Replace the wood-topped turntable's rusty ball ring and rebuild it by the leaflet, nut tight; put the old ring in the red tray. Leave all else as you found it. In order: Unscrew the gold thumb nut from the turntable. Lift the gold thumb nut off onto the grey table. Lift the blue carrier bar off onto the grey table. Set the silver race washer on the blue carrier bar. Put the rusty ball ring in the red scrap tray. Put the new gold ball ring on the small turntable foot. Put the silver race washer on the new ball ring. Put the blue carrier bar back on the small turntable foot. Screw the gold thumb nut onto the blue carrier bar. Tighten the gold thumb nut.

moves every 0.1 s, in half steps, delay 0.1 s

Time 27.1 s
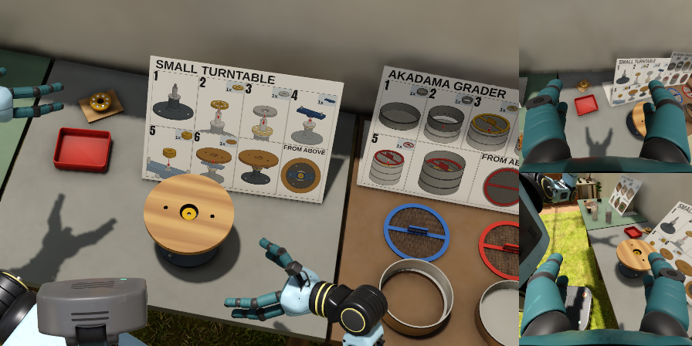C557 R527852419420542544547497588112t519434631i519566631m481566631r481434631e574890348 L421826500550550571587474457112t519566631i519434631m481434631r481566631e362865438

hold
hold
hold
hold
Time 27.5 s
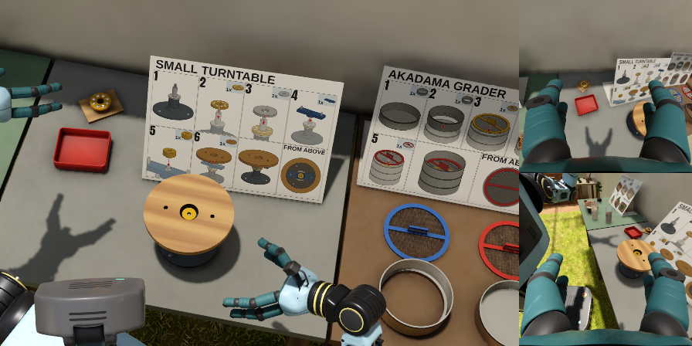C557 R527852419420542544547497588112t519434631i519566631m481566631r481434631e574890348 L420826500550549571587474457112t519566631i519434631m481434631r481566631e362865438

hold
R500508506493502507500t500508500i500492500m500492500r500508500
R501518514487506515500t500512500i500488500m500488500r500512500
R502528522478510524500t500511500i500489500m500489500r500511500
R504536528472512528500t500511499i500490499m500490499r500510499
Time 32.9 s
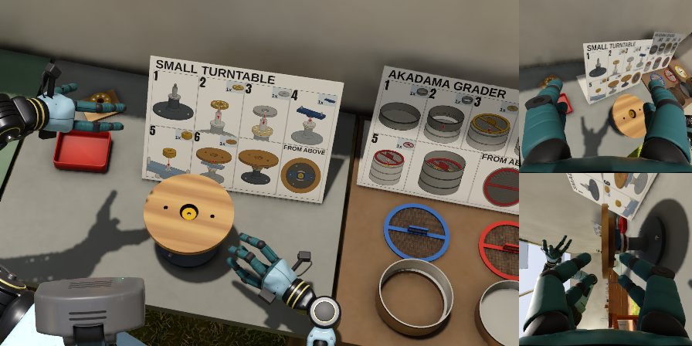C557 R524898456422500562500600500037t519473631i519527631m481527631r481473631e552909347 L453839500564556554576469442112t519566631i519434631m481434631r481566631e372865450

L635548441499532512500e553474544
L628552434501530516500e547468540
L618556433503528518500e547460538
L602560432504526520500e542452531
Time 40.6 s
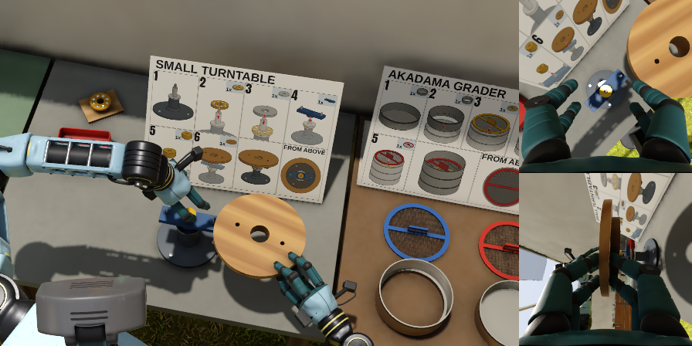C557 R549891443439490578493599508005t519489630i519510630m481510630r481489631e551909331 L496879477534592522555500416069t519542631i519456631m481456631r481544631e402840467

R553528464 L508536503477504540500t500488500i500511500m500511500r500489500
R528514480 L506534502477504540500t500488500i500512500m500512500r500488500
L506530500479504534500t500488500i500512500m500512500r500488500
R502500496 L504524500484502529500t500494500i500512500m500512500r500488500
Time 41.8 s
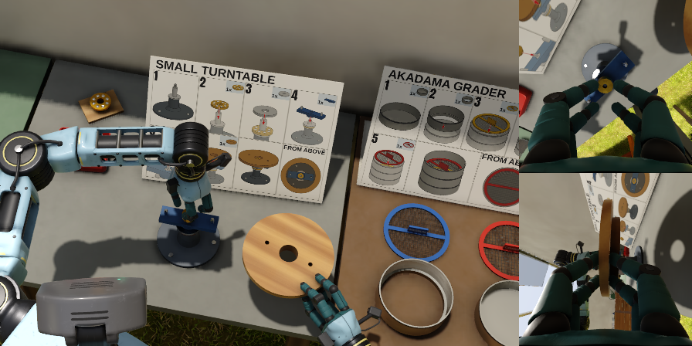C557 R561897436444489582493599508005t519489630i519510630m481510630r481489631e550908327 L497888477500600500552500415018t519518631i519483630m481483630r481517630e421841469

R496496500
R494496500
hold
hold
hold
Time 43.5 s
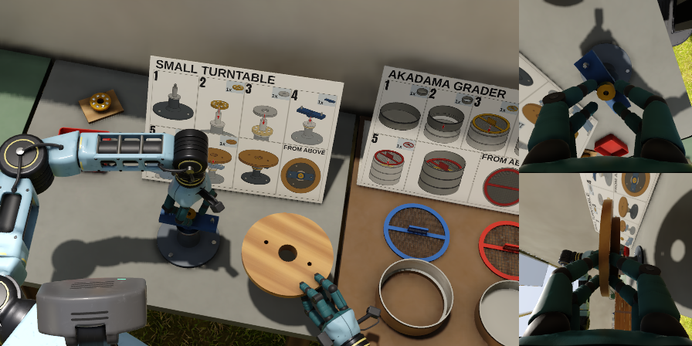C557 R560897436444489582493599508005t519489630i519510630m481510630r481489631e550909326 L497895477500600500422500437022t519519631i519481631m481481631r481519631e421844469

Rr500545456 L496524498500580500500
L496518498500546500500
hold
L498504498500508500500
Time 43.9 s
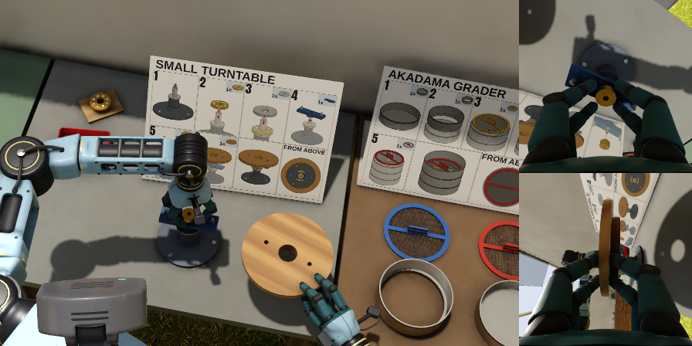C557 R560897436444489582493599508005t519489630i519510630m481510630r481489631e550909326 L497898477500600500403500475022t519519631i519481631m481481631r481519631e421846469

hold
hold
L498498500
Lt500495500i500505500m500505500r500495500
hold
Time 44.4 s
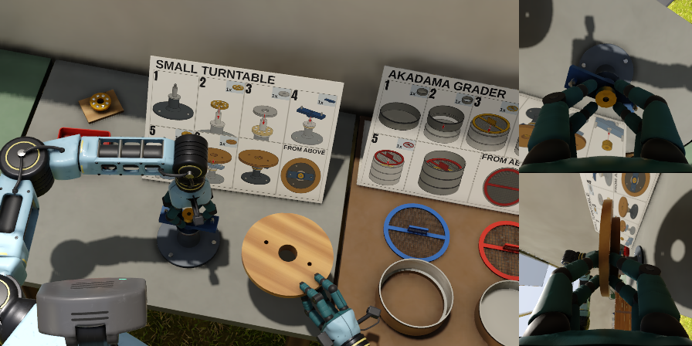C557 R560897436444489582493599508005t519489630i519510630m481510630r481489631e550909326 L497898477500600500403500477022t519519631i519481631m481481631r481519631e421846469

Lt500495500i500505500m500505500r500495500
Lt500495500i500505500m500505500r500495500
Lt500495500i500505500m500505500r500495500
Lt500495500i500505500m500505500r500495500
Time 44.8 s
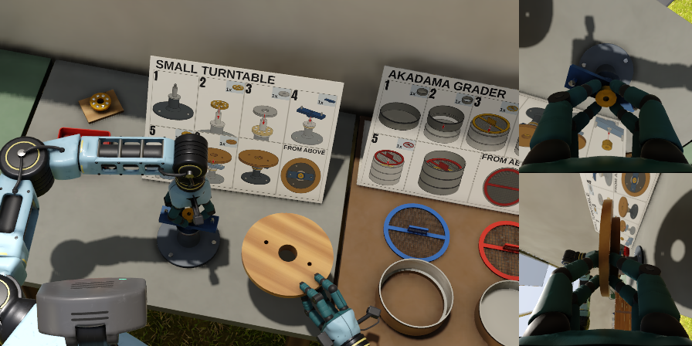C557 R560897436444489582493599508005t519489630i519510630m481510630r481489631e550909326 L497898477500600500403500477011t519513631i519487631m481486631r481514631e421846469

Lt500500499i500506500m500505500r500494500
Lt500501500i500506500m500501500r500494500
Li500506499m500500499r500493499
Lt500495499i500505497m500506497r500494497
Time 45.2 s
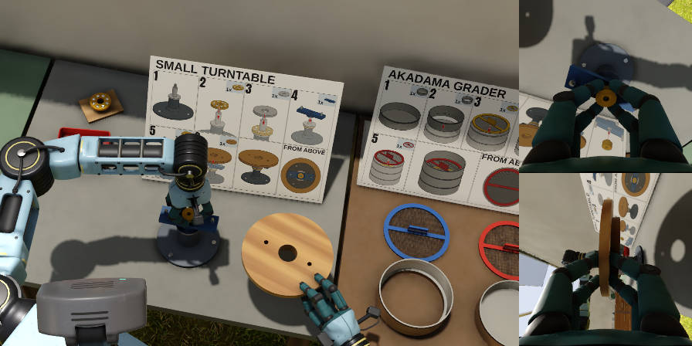C557 R560897436444489582493599508005t519489630i519510630m481510630r481489631e550909326 L497898477500600500403500477005t519512631i519491632m481489632r481510633e421846469

Lt500491497i500509495m500511495r500490494
Lt500490496i500513493m500515494r500486493
L498498498500492500500m500513494
R498498498 L498498498500454500500i500513494m500513495r500487494
L498498498500410500500m500513494
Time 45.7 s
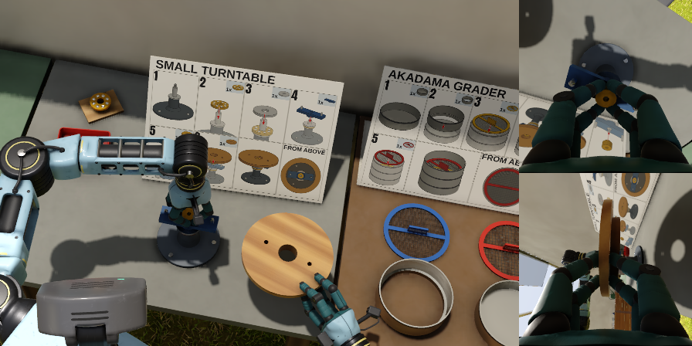C557 R560897436444489582493599508005t519489630i519510630m481510630r481489631e550909326 L497898477500600500403500476000t519509630i519493631m481492630r481508631e421846469

L496498498500374498500e500492500
L496496498500356498500
L498496498500350500500
L498496498500348500500
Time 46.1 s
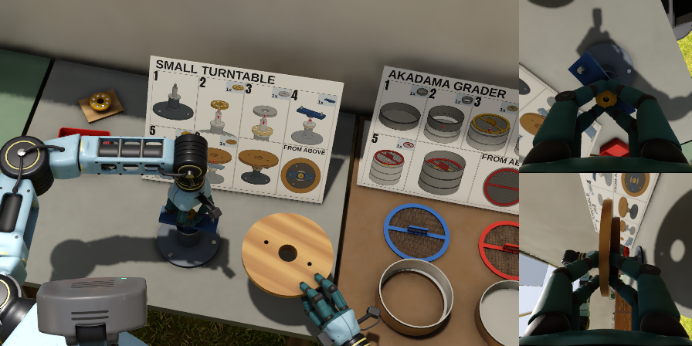C557 R560897436444489582493599508005t519489630i519510630m481510630r481489631e549909326 L497899477500600500424500435000t519508630i519496630m481494630r481505630e421846469

L498496496500348500500
L498496496500348500500
L498496496500346500500
L498496496500346500500
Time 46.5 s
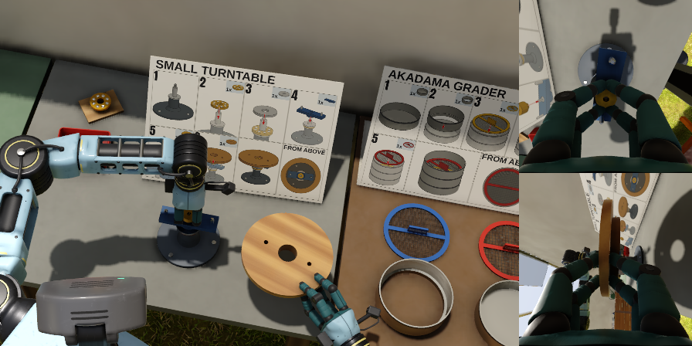C557 R560897436444489582493599508005t519489630i519510630m481510630r481489631e549909326 L497899477500600500496500400000t519507630i519494630m481494630r481506630e421845469

L500496496502348500500
L500496498502348500500
L500496498500348500500e504490498
Re500500502 L500496498500348500500
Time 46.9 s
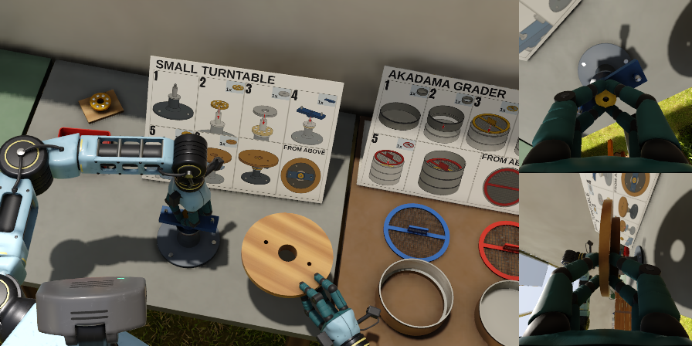C557 R560897436444489582493599508005t519489630i519510630m481510630r481489631e549909326 L497899477500600500571500430000t520506629i519494630m481494630r481506630e421845469

L500496498500348500500e500494500
Re498496504 L500496498500348500500
L500496498500346500500e500502500
L500496498500346500500
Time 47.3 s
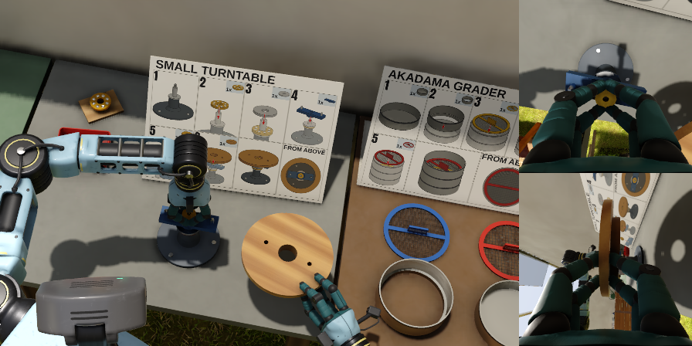C557 R560897436444489582494599508005t519489630i519510630m481510630r481489631e549908326 L497898477500600500599500515000t520506629i519494630m481494630r481506630e421844469

L500496498500346500500
L500496498500348500500
L500496498500348500500
L500496500500348500500e504488498
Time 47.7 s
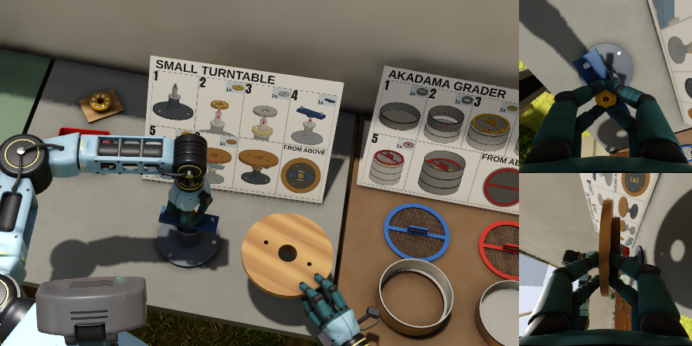C557 R560897436444489582493599508005t519489630i519510630m481510630r481489631e549908326 L497898477500600500563500577000t520506629i519494630m481494630r481506630e421844469

L498496500500348500500
L498496500500348500500
Rm500457462r500545455 L498496500500348500500
L498496500500348500500m500510495
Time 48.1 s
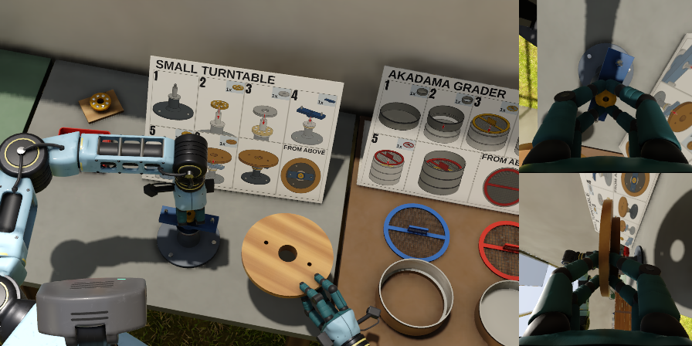C557 R560897436444489582493599508005t519489630i519510630m481510630r481489631e550909326 L497898477500600500486500599000t520506629i519494630m481495630r481506630e421843469

L498496498500346500500t499499499i500506497m500505497r500495497
L498496498500362500500t499506501i500496500m500496500r500504500
L498496498500440500500t499510502i500489501m500489501r500510501
L498496498500530500500t499510502i500489501m500488502r500511501
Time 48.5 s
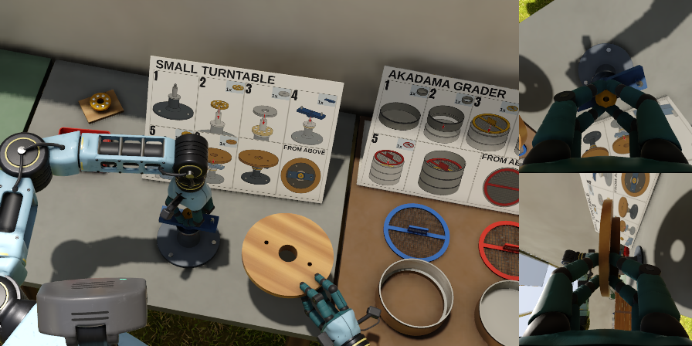C557 R560897436444489582493599508005t519489630i519510630m481510630r481489631e550909326 L497898477500600500412500548000t520508629i519493630m481494630r481507630e421842469

L498496498500600498500t499509501i500489501m500488502r500511501
L498498498500634500500t500504500m500495500r500506500
L496500500500646500500t500501500i500498500m500499500r500501500
L496500500502650500500t500499500i500501500m500501500
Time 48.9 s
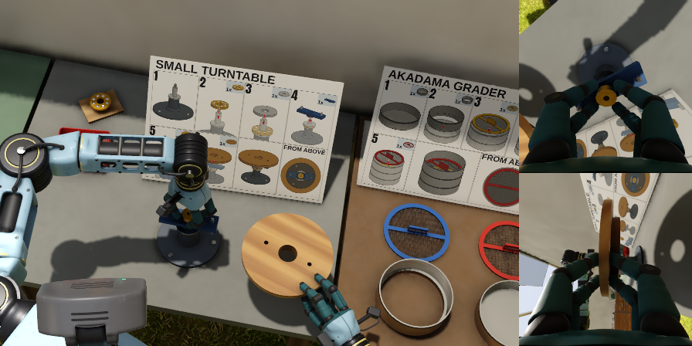C557 R560897436444489582493599508005t519489630i519510630m481510630r481489631e550909326 L497898477500600500431500572020t519519631i519482631m481482631r481518631e421843469

L496500498502652500500
L498500498502652500500t500499500r500499500e502500500
L498498498500652500500
L498498498500652500500
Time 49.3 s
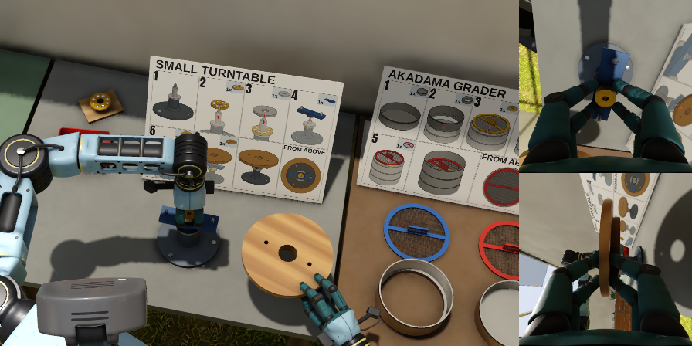C557 R560897436444489582493599508005t519489630i519510630m481510630r481489631e550909326 L497898477500600500506500600019t519518631i519483631m481483631r481518631e421844469

L498498498500652500500
L498500498500652500500
L498500500500652500500
L498498498500654500500
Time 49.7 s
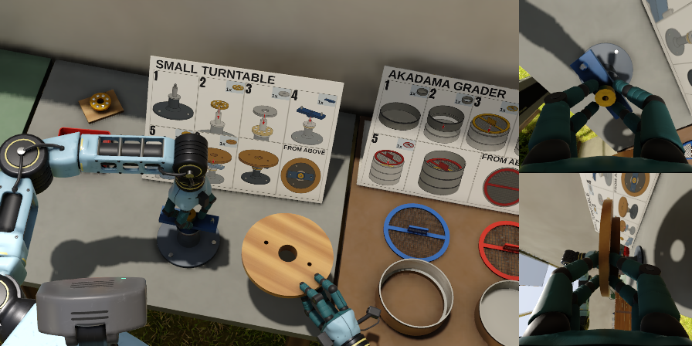C557 R560897436444489582493599508005t519489630i519510630m481510630r481489631e549908326 L497898477500600500578500563018t519517631i519483631m481483631r481517631e421844469

L498498498500654498500
L498498498500652498500
L496500500502652498500e500496500
L496498500502652500500
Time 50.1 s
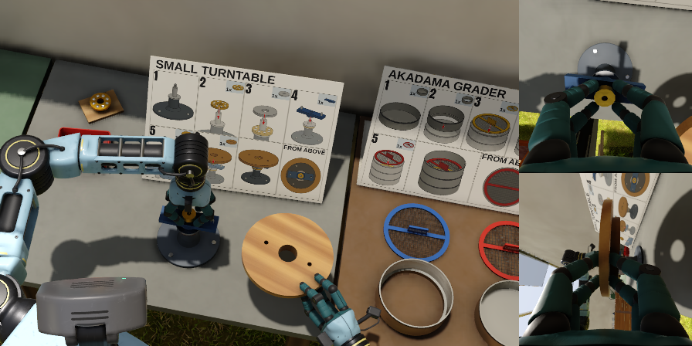C557 R560897436444489582493599508005t519489630i519510630m481510630r481489631e549908326 L497898477500600500599500484018t519517631i519483631m481483631r481517631e421845469

L496498500502652500500
L498498498500652500500
Rt500531480i500457462r500546454 L498498498500652500500
L498500498500652500500
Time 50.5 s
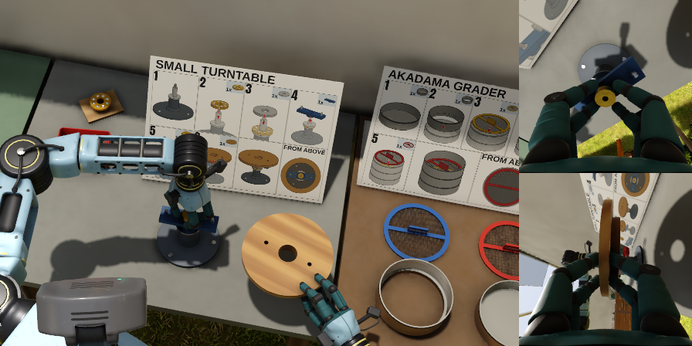C557 R560897436444489582493599508005t519489630i519510630m481510630r481489631e550908326 L497898477500600500555500417018t519517631i519483631m481483631r481517631e421844469

L498500500500652500500
L498500500500652500500
L498498500500652500500
L498498498500652500500t500495500i500505500m500505500r500495500
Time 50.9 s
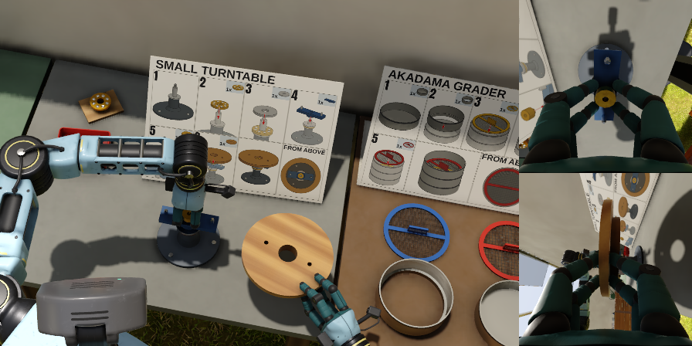C557 R560897436444489582493599508005t519489630i519510630m481510630r481489631e550908326 L497898477500600500486500401018t519517631i519483631m481483631r481517631e421845469

L498498498500654500500
L498498498500646500500t500495500i500505500m500505500r500495500
L498500498500606500500t500495500i500505500m500505500r500495500
L498500498500562500500t500495500i500505500m500505500r500501500
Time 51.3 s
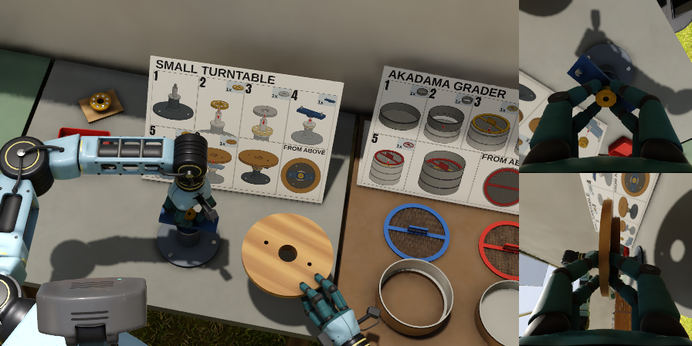C557 R560897436444489582493599508005t519489630i519510630m481510630r481489631e550908326 L497898477500600500412500453009t519512631i519487631m481487631r481513631e421846469

Lt500495500i500505500m500500499r500501500
Lt500494500i500500499m500499500
Lt500497498i500505498m500506498r500493498
Lt500495497i500510496m500512496r500488496
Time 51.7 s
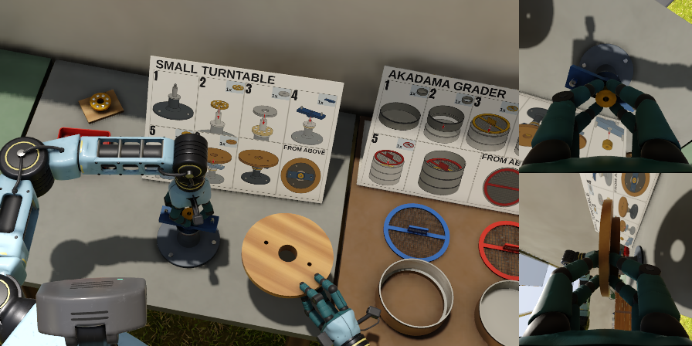C557 R560897436444489582493599508005t519489630i519510630m481510630r481489631e550908326 L497898477500600500403500477002t519508632i519490632m481489631r481514632e421846469

L498498500500492500500m500511496
L498498500500454500500e500494500
Re498500502 L496498498500408500500t499496498i500507497
L496498498500374500500t499495498i500507497m500510496r500490496e498494500
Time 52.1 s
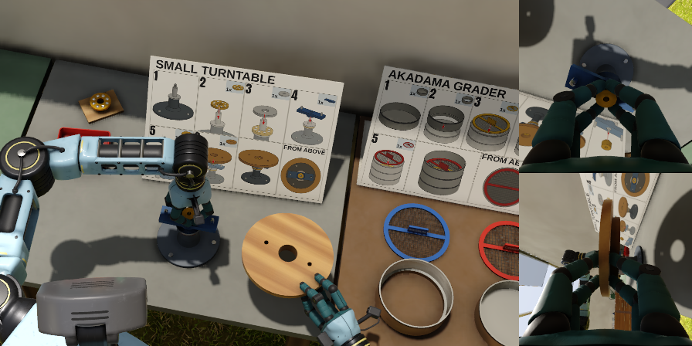C557 R560897436444489582493599508005t519489630i519510630m481510630r481489631e550908326 L497898477500600500404500472000t519507631i519493630m481491631r481511631e421846469

L496498498500356500500t499494497i500509496m500511495r500489495
L498498498500350500500t499493497i500510495m500513495r500488495
L498498498500348500500i500511494m500514494r500487494
L498496498500348500500
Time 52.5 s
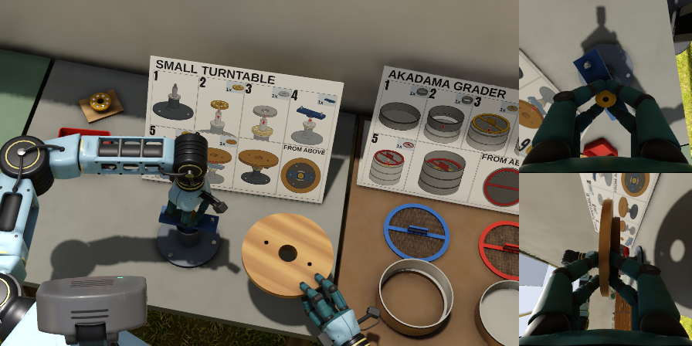C557 R560897436444489582493599508005t519489630i519510630m481510630r481489631e549908326 L497898477500600500446500416000t519506630i519493630m481491631r481510631e421846469

L498496498500348500500i500511495e500494498
Re500508502 L498496498500348498500
L498496498502348498500
L498496498500346500500
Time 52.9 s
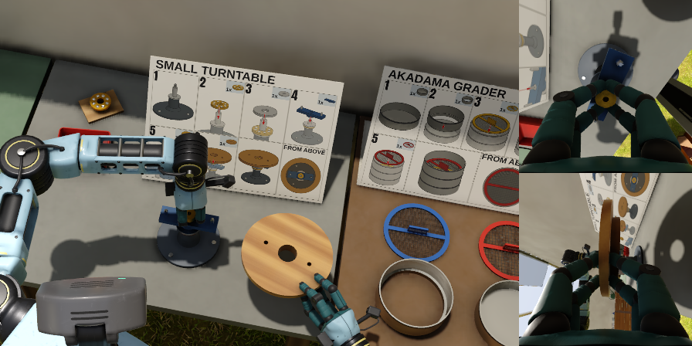C557 R560897436444489582493599508005t519489630i519510630m481510630r481489631e550909326 L497898477500600500526500403000t519506630i519493630m481492631r481509630e421845469

L498496498500346500500
Rr500546453 L498496498500346500500
L498496498500348500500
L500496498500348500500
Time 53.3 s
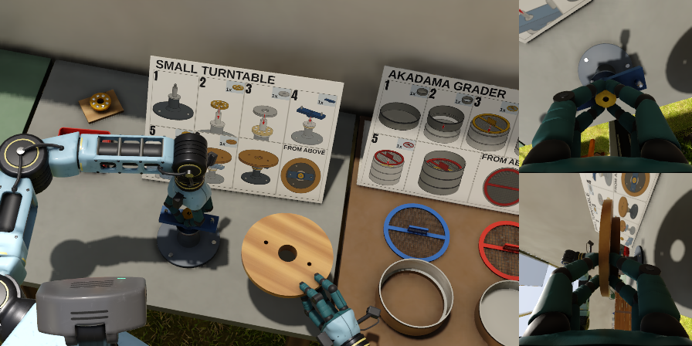C557 R560897436444489582493599508005t519489630i519510630m481510630r481489631e550908326 L497898477500600500584500446000t519506630i519493630m481492631r481509630e421844469

L500496498500348500500
L500496498500348500500
L500496498500348500500
L500496498500346500500
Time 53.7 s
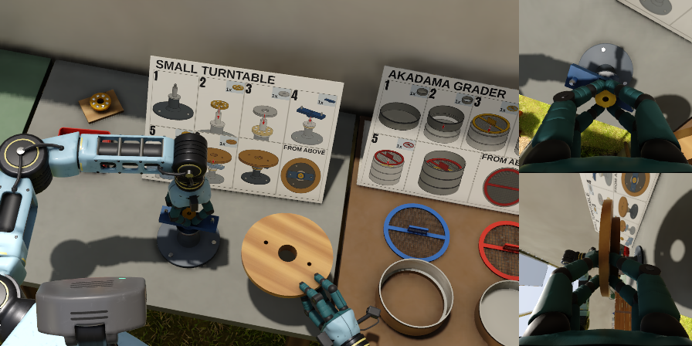C557 R560897436444489582493599508005t519489630i519510630m481510630r481489631e550908326 L497898477500600500594500535000t519506630i519493630m481492631r481509630e421844469

L498496498500346500500
L498496498500346500500
L500496498500348500500
L500496498500348500500
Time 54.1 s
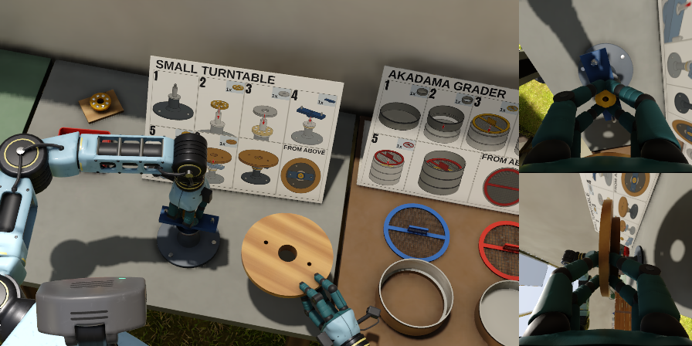C557 R560897436444489582493599508005t519489630i519510630m481510630r481489631e550908326 L497898477500600500546500589000t519506630i519493630m481492631r481509630e421843469

L500496498500348500500e504488498
L500496498500348500500
L498496498500348500500r500488495
L498496500500346500500t499497498i500506497m500507496r500492497
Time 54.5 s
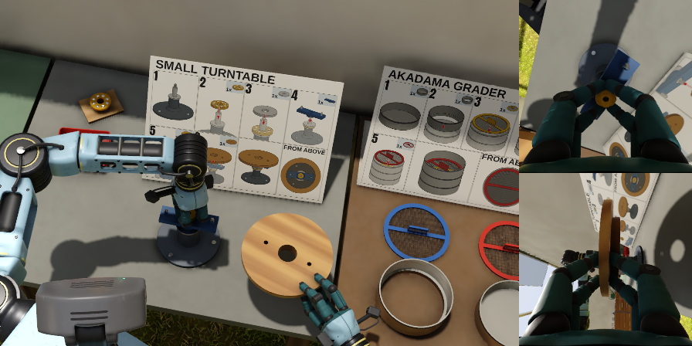C557 R560897436444489582493599508005t519489630i519510630m481510630r481489631e550909326 L497898477500600500456500590000t519506630i519493630m481493631r481509630e421842469

L498496500500362500500t499505500i500497499m500498499r500501499
L498496500500438500500t499510500i500491500m500491500r500507500
L498498498500528500500t500510501i500490501m500491500r500507500
L498498498500600500500t500509501i500490501m500492501r500507501
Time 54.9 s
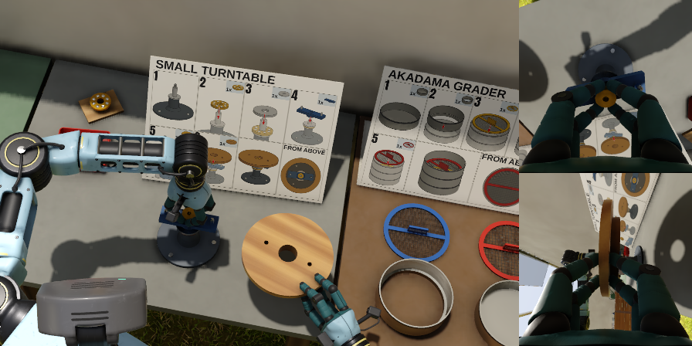C557 R560897436444489582493599508005t519489630i519510630m481510630r481489631e550909326 L497898477500600500409500542001t519509630i519492630m481490631r481511631e421842469

L498500498500634500500t500504501i500495501m500496501r500503501
L498500498500648500500t500501500i500499500m500499500r500501500
L498498498500652500500t500499500
L498498498500652500500i500501500
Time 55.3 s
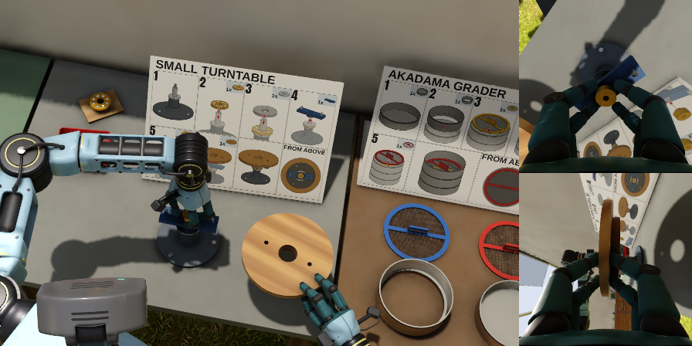C557 R560897436444489582493599508005t519489630i519510630m481510630r481489631e550909326 L497898477500600500438500578021t519519631i519482631m481482631r481518631e421843469

L498498498500652500500t500499500
Rr500546452 L498500500500652500500e498502500
L496500500500652498500
L496500498500652498500
